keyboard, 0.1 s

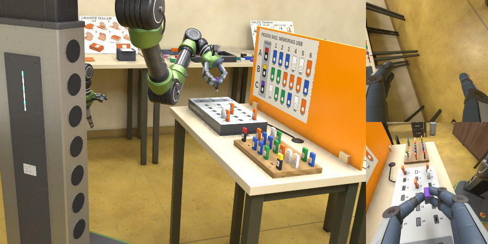R 152 350 1600, 16 62 -77, -97 -5 -25, 5, tips 0 -12 145, 12 10 147, -12 10 147. L -372 564 1813, 27 69 67, -26 72 -64, 126, tips 0 75 145, 12 -74 147, -12 -74 147. Base. Camera 1263, 2 31 95, 100 -5 0

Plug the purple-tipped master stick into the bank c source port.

R> a11 w19 q1 x5
